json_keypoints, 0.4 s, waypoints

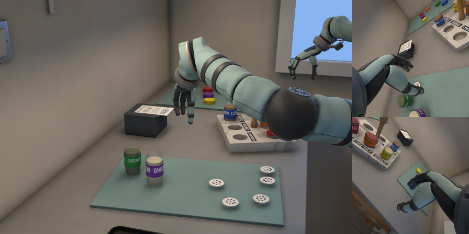R 631 -239 147, 0 0 -100, 80 61 0, 54, tips 13 6 105, 20 72 105, 5 73 105. L 616 390 161, 0 -1 -100, -92 40 0, 56, tips 13 -5 105, 20 -74 105, 5 -74 105. Base. Camera -95 1113 530, 67 -65 -35, -70 -72 -1
{"right": {"points": [630.8, -238.9, 266.6, 601.7, -261.2, 146.5, 660.6, -216.3, 146.8], "thumb": [13.0, 5.6, 104.9], "index": [20.3, 72.0, 105.3], "middle": [5.4, 72.7, 105.1]}, "left": {"points": [616.7, 391.6, 281.3, 581.3, 405.9, 161.3, 651.4, 375.1, 161.3], "thumb": [13.0, -4.6, 104.8], "index": [20.3, -73.5, 105.5], "middle": [5.0, -73.8, 105.4]}, "base": [0.0, 0.0, 0.000]}

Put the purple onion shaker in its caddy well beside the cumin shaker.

{"right": {"points": [630.7, -238.8, 266.7, 601.4, -261.1, 146.6, 660.7, -215.9, 146.9], "thumb": [13.1, 4.7, 104.9], "index": [20.3, 72.2, 105.3], "middle": [5.3, 72.7, 105.0]}, "left": {"points": [610.6, 482.3, 252.4, 576.6, 500.2, 132.5, 643.8, 463.8, 132.4], "thumb": [12.8, -4.8, 104.8], "index": [20.2, -73.7, 105.5], "middle": [4.9, -74.4, 105.3]}, "base": [0.0, 0.0, 0.001]}
